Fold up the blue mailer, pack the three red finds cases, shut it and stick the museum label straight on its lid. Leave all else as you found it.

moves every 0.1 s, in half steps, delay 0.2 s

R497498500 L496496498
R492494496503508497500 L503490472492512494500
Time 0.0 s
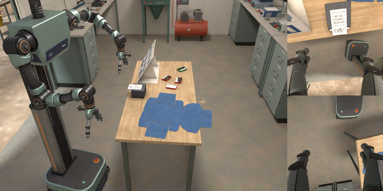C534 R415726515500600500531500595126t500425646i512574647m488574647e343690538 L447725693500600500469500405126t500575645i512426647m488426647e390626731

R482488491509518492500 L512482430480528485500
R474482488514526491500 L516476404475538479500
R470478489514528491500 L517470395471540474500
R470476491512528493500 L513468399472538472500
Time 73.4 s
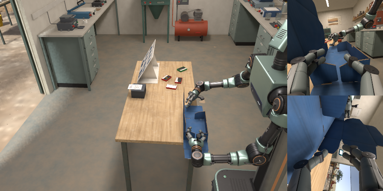C534 R566769619441514421508403477036t500473645i512526647m488526646e673737641 L570764539515499599597517486047t500531645i512466647m488468646e638750473

R499498452500500500500
R538500458500494500500
R561498473500488500500
R564498471500484500500
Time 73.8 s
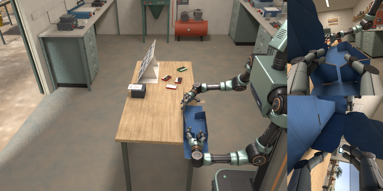C534 R564768611441514421508403477036t500473645i512526647m488526646e672740637 L570764539515499599597517486047t500532645i512466647m488468646e638750473

R557500459500482500500
R537500444500480500500
R516500435500482500500
R494498430500482500500
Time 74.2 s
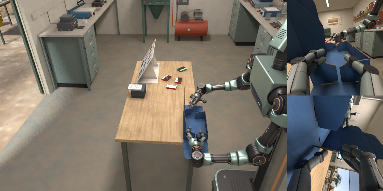C534 R575769602451514414511403478036t500473645i512526647m488526646e679740637 L570764539515499599598517486047t500531645i512466647m488468646e638750473

R478498433500480500500
R464500444500482500500
R456500459500484500500
R456500474502486499500
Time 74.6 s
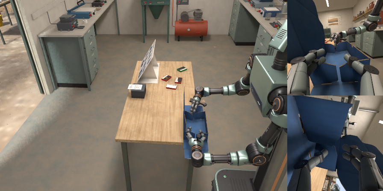C534 R571768588464513408515403480036t500473645i512526647m488526646e670745627 L570764539515499599597517486047t500531645i512466647m488468646e638750473

R464498488502490499500
R508500516500506500500
R550500545500520500500
R562500569499524498500 L503516497
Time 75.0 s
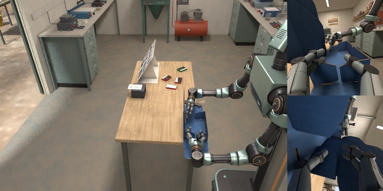C534 R567768587468514406515403480036t500473645i512526647m488526646e662746624 L569764539515499599597517486048t500532645i512466647m488468646e639750473

R549498581496522495500
R551500587494516489500
R563502586492510484500
R577506574489508483500
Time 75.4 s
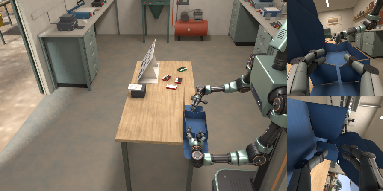C534 R581768606453514413506402481036t500473645i512526647m488526646e680738639 L570764539515499599597517486047t500532645i512466647m488468646e638750473

R591510563490508488500
R597514552491508492500
R595518543492508496500
R585542537492506496500
